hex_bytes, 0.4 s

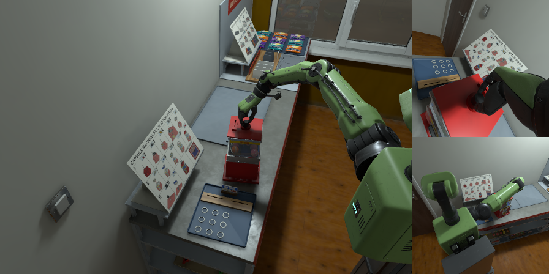R 172 872 1061, 0 100 0, -94 0 -34, 12, tips 11 29 125, 18 68 126, 7 44 70, -10 41 62. Base. Camera 1210, -1 67 74, 100 2 0

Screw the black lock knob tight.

800800800800800800CD37E173C8167E48BD816800800800800800800800800800
